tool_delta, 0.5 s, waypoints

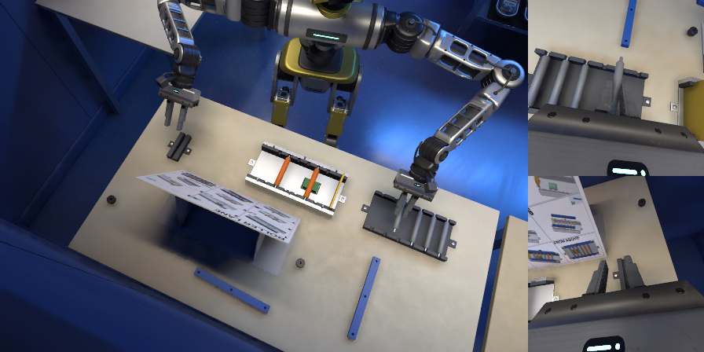R -267 977 593, -27 70 -66, -93 0 38, 30. L 419 1054 337, -27 74 -61, -92 0 40, 14. Base. Camera 1979, 1 92 40, 100 -1 0

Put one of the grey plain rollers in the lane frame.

R500500500 L509692491500500500487 B500500500
